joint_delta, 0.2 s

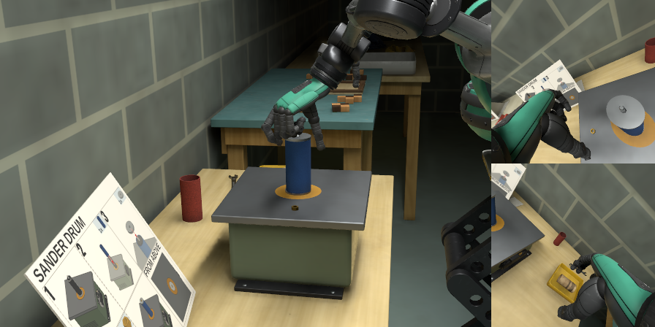R joints -24 77 48 131 79 -77 22, 407 -335 340, 0 -1 -100, 98 18 -1, 76, tips 15 1 125, 24 92 126, 6 92 125, -10 40 66, -22 39 59. L joints 129 37 -117 125 72 -81 110, 445 102 295, -1 0 -100, -93 -38 0, 51, tips 15 6 125, 16 -76 109, 6 -44 75, -10 -41 66, -22 -39 59. Torso joints 265. Base. Camera 237 1272 633, 24 -92 -30, -97 -24 -4

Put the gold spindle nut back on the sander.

R501500500500500499500501t500499500i500500500m500500500r500500499l501500499 L448511458518418523537498t500502500i501509499m500500500r500500499l500500500 B500500500
